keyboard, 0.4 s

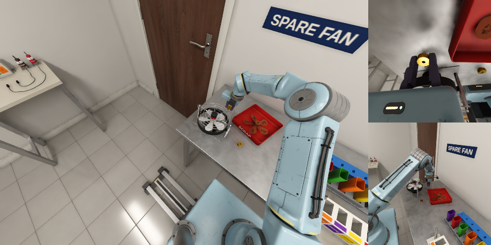R 280 600 510, -1 100 0, 73 1 -68, 23. Camera 661, 0 83 56, 100 0 0

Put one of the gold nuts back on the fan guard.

> a50 r81 s8 q11 x23
